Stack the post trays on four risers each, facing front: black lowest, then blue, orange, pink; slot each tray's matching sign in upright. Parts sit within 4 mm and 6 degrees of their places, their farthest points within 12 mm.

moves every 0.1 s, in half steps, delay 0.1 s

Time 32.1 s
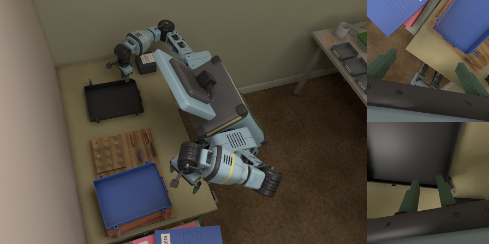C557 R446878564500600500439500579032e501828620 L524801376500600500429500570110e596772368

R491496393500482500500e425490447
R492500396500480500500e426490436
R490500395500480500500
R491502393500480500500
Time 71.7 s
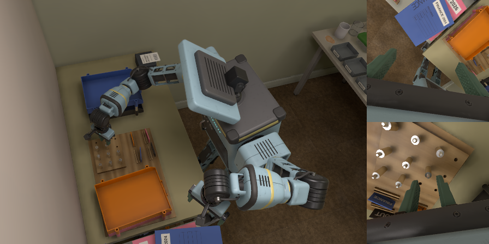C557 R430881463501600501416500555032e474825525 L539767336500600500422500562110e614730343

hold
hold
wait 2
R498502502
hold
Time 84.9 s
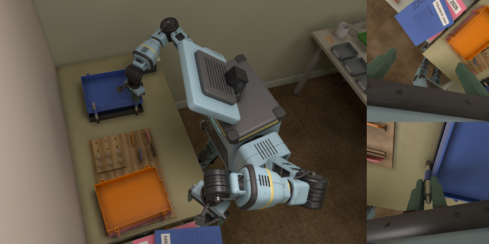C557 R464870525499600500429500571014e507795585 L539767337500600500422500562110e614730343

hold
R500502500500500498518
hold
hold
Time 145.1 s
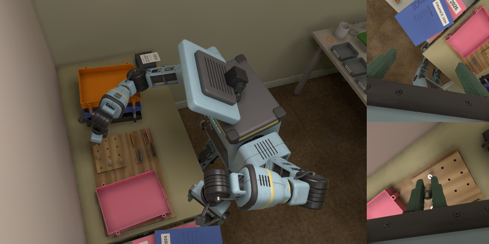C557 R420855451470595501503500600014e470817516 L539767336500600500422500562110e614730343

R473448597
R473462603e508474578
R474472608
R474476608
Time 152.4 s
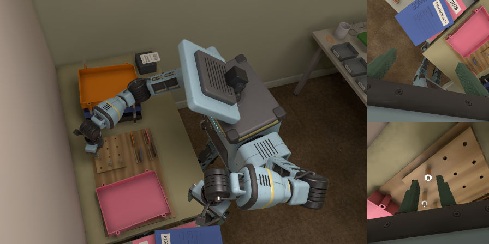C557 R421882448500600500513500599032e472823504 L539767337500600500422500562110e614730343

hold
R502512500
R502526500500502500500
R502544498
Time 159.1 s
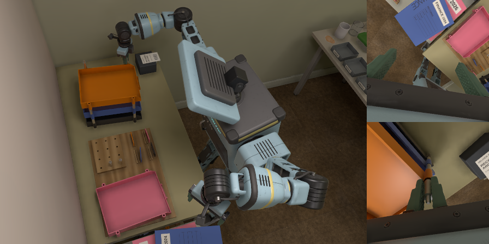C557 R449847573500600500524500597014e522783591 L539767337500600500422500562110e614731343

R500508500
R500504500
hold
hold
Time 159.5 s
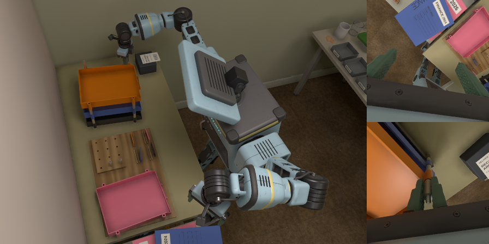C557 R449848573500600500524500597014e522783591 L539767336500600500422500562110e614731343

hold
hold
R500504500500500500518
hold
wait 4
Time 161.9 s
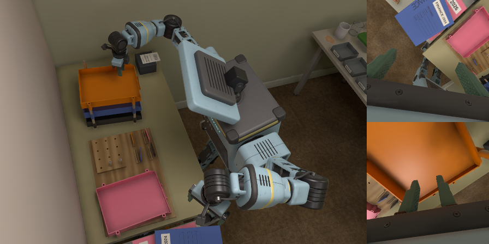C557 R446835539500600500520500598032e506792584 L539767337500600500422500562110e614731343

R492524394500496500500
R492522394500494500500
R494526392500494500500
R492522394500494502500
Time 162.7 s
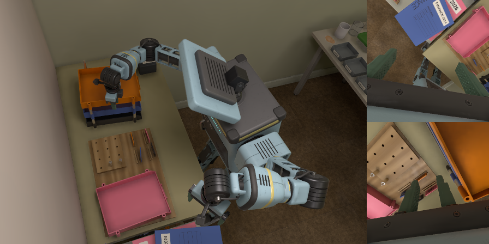C557 R442846493500600501512499599032e480808557 L539767337500600500422500562110e614730343

R492526394500494500500
R491528396498494500500
R493530396498494502500
R493540400500496502500
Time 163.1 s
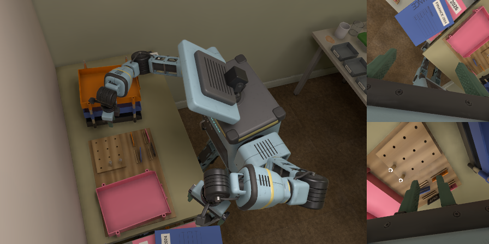C557 R440851470501600500509500600032e472812537 L539767336500600500422500562110e614730343

R492548404500496500500
R493560412500496500500
R494572423500494502500
R496586439
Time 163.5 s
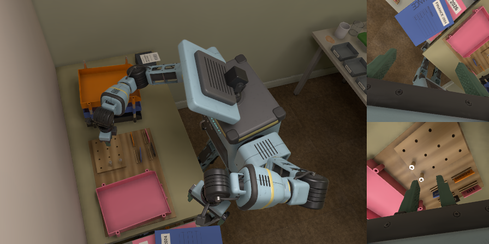C557 R438862450501600501505499600032e470817518 L539767336500600500422500562110e614730343

R495590457498496502500e512528457
R497576477
R497550492
R500528500500500500500
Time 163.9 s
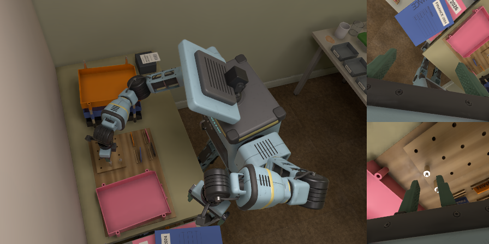C557 R437879439500600500502500600032e472823508 L539767336500600500422500562110e614730343

hold
hold
hold
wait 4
R500518500
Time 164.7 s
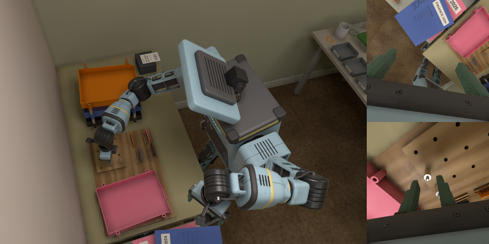C557 R437882439500600500502500600032e473824507 L539767337500600500422500562110e614730343

R500540498
R500558498
R500562498
R500556500
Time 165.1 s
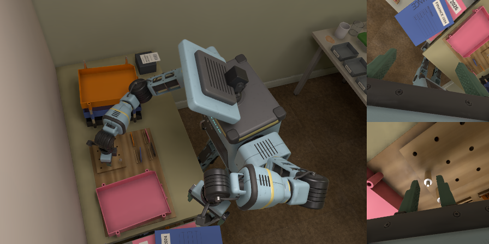C557 R437890439500600500502500600032e474827506 L539767337500600500422500562110e614730343

R500542500
R498520500
hold
R500500500
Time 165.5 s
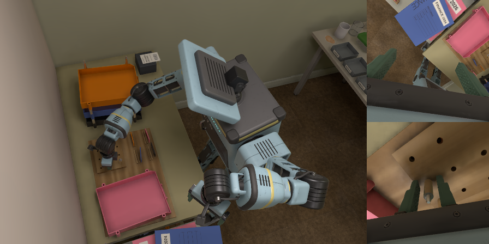C557 R437899439500600500502500600032e476831504 L539767337500600500422500562110e614730343

R500500500500500500468
hold
hold
hold
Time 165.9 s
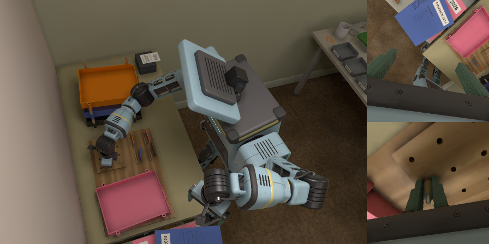C557 R437899439500600500502500600014e476831504 L539767337500600500422500562110e614730343

hold
hold
R500484500
R500466502
R494446515
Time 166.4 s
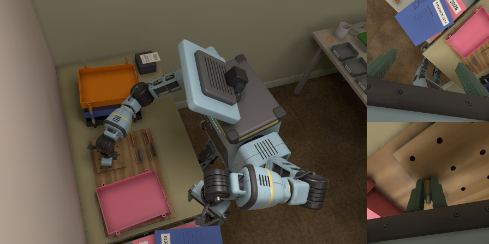C557 R437897439500600500502500600014e476831504 L539767337500600500422500562110e614730343

R488434531500498500500e481468536
R476424547500496500500
R470424559500496498500
R467428566
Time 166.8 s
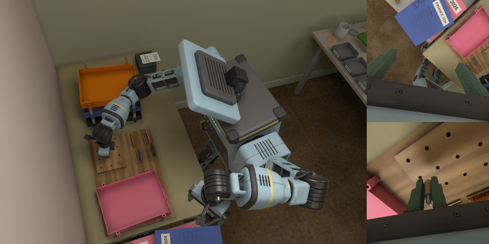C557 R434882447499600500500500600014e472824512 L539767337500600500422500562110e614730343

R465428570500496500500
R465430570500496500500
R464430572500496498500
R464432572500496498500
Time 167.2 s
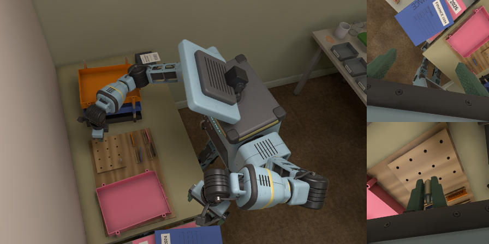C557 R426866462500600500498500600014e470817523 L539767337500600500422500562110e614730343

R464432572500496500500
R464432572e499458540
R464432574500496500500
R464434574
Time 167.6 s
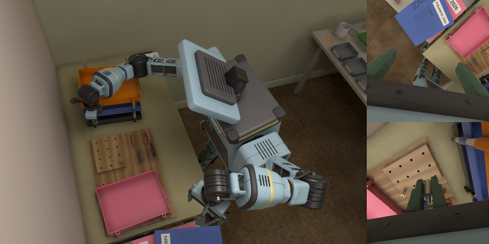C557 R418851478500600500495500600014e470809532 L539767337500600500422500562110e614730343

R462436574502496500500
R462440574
R465448568500498500500
R475470553
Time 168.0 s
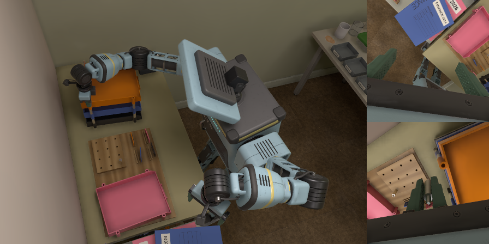C557 R410838494500600500493500600014e470802537 L539767337500600500422500562110e614730343

R486492532
R492502515
hold
hold
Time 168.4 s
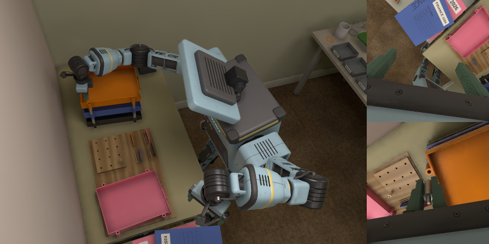C557 R407836500500600500492500600014e470799539 L539767337500600500422500562110e614730343

hold
hold
R500514502
R499530504
R499540504
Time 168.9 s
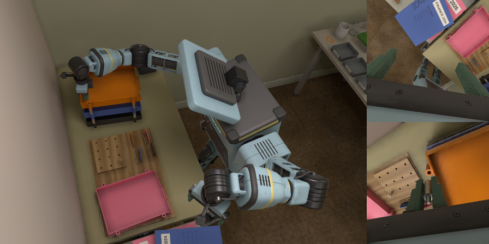C557 R407838500500600500492500600014e471800539 L539767337500600500422500562110e614730343

R500542502
R500544500
R500540500
R500528500
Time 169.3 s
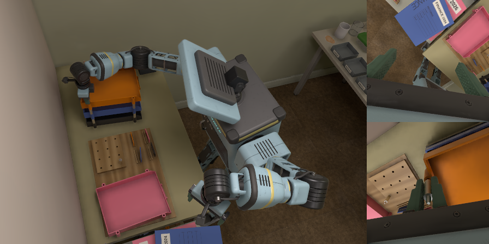C557 R407847501500600500492500600014e471804540 L539767337500600500422500562110e614730343

R500514500
R500506500
R500502500
R500500500
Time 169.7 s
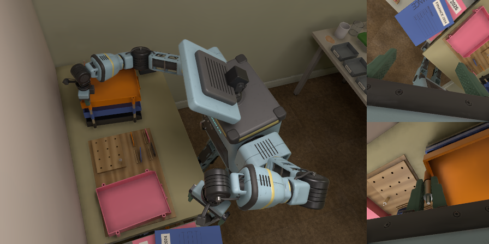C557 R407848501500600500492500600014e472805541 L539767336500600500422500562110e614730343

hold
hold
R500500500500500500518
hold
hold
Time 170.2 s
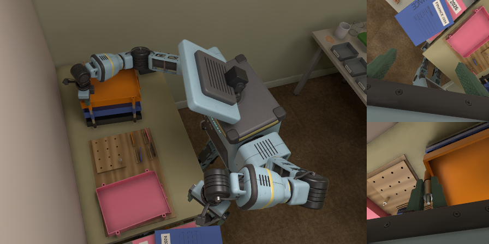C557 R407848501500600500492500600018e472805541 L539767337500600500422500562110e614730343

hold
R500490500e500488502
R500474500
R500448500
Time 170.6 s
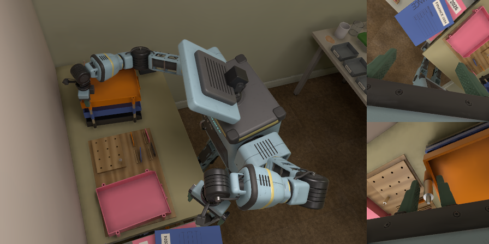C557 R407848501500600500492500600032e472804541 L539767337500600500422500562110e614730343

R500426498
R505424491
R517450480
R531486462
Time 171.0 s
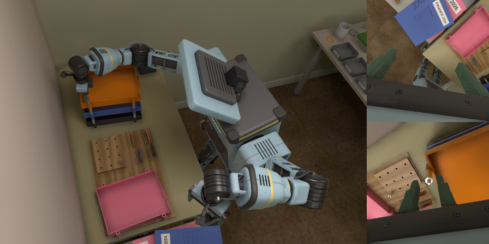C557 R408834500500600500492500600032e470798539 L539767337500600500422500562110e614730343

R544518441500502500500
R552542428
R554554426500502500500e501530492
R554558428e500528488
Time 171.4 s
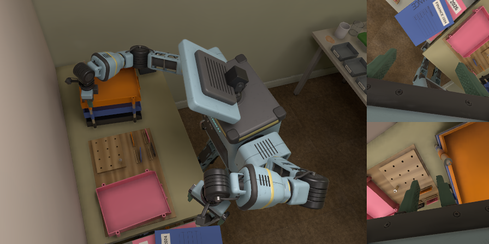C557 R416836488500600500493500600032e470802538 L539767337500600500422500562110e614730343

R553562430500504500500
R553566432
R551564432
R549566432498502498500
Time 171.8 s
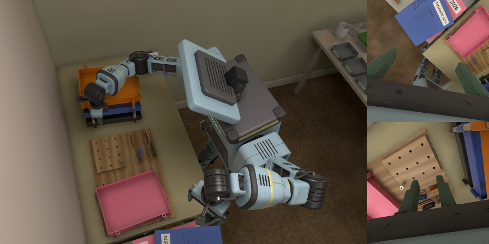C557 R428849473499600500496499600032e471809535 L539767337500600500422500562110e614730343

R549566432
R549566432500504500500
R549566434
R549570436e505534458
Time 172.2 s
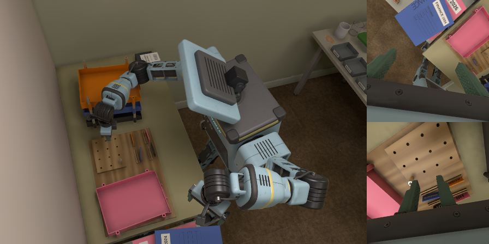C557 R439864458500600500497500600032e471817527 L539767337500600500422500562110e614730343

R546572439500502500500e507532459
R536564452
R524548469
R512530485
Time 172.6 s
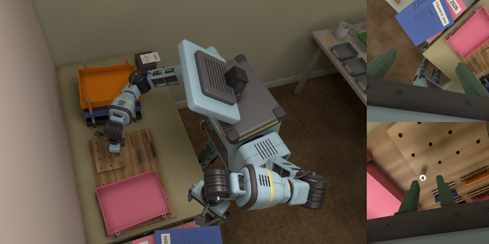C557 R448878446500600501499499600032e473825518 L539767336500600500422500562110e614730343

hold
R500502500
hold
hold
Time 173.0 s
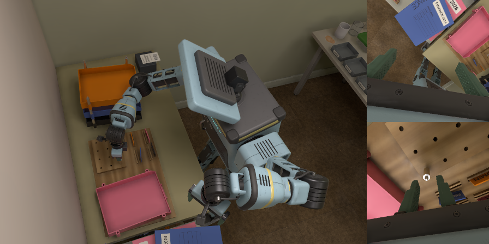C557 R450882444500600500499500600032e473827516 L539767337500600500422500562110e614730343

R498520498
R497540496
R499556496
R498560498
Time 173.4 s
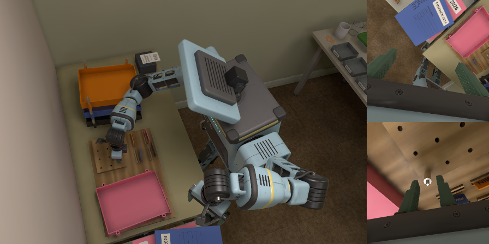C557 R449888443500600500499500600032e474828515 L539767337500600500422500562110e614730343

R500556500
R500540500
R500522498
hold
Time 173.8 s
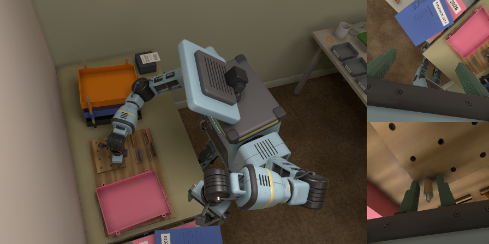C557 R449898443500600500499500600032e476833513 L539767337500600500422500562110e614730343

hold
R502500502500502500468
hold
hold
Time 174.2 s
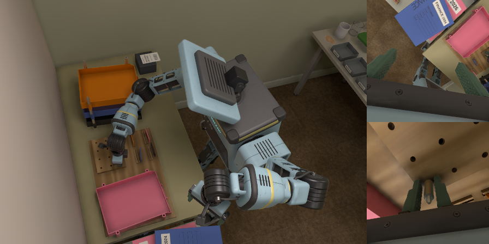C557 R450899443500600500500500600016e477833513 L539767337500600500422500562110e614730343

hold
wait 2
R500484500
R500464502
R502444516
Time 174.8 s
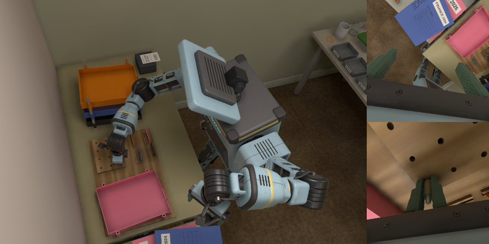C557 R450898443500600500500500600014e477833514 L539767337500600500422500562110e614730343

R506432535e486470545
R509426556e488464565
R513426570
R514426578
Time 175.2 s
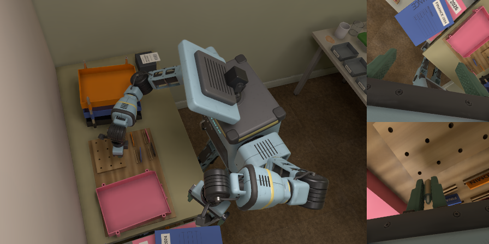C557 R451884450500600500500500600014e474827523 L539767336500600500422500562110e614730343

R514430580
R516432583500502500500
R515432585
R515432585
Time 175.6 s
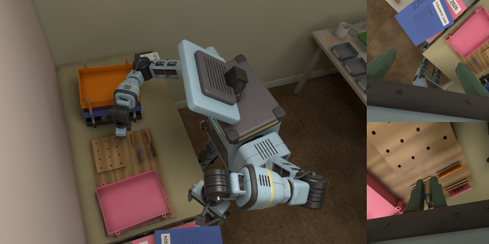C557 R454868467499600500500500600014e475820540 L539767336500600500422500562110e614730343

R515434585500500498500
R513434584
R513434584500502498500
R515436587
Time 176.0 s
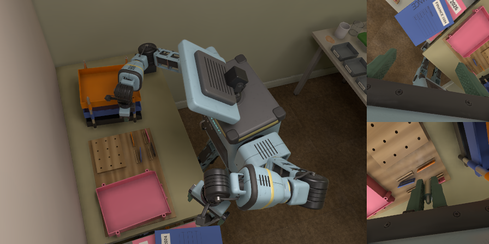C557 R457854485499600500500500600014e481811557 L539767337500600500422500562110e614730343

R515438587
R515442585
R514448580
R510470562
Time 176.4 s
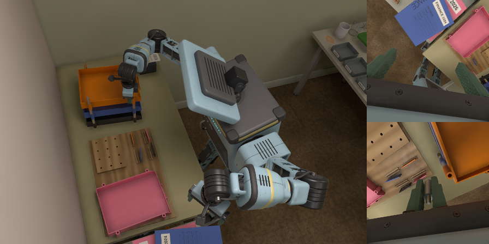C557 R461840504500600500501500600014e491802572 L539767337500600500422500562110e614730343

R507492539
R504502517
R499500504
hold
